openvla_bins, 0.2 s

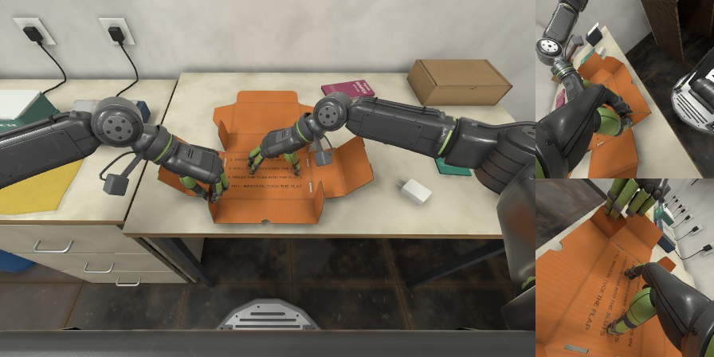R 18 -22 628, -3 55 83, -100 -9 2, 96, tips 15 -12 122, 24 106 124, 6 107 126, -10 40 66, -22 39 60. L -125 37 520, 1 58 82, -100 0 1, 0, tips 16 -39 124, 23 -53 126, 7 -53 125, -10 -40 65, -21 -39 58. Base. Head 0 55. Camera 517, 0 -58 -82

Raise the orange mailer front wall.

128 128 129 128 128 128 255 128 130 127 128 128 128 128 128 128 128 128 128 128 128 128 129 112 135 127 128 128 0 129 124 126 127 131 127 128 131 127 128 128 127 128 128 127 128 128 128 128 128
